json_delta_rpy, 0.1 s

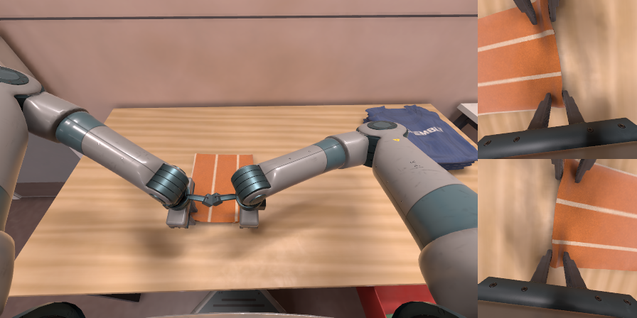R 396 -28 816, 14 -1 -99, 99 -2 14, 29. L 397 154 816, 14 0 -99, -99 2 -14, 30. Base. Head 0 50. Camera 131 0 1433, 64 0 -77, 0 -100 0

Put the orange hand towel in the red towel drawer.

{"right": {"position": {"x": 1.4, "y": 0.0, "z": 0.0}, "grip": 0.19}, "left": {"position": {"x": 1.5, "y": 0.1, "z": -0.1}, "rotation": {"roll": -0.2, "pitch": -0.4, "yaw": 0.0}, "grip": 0.19}}
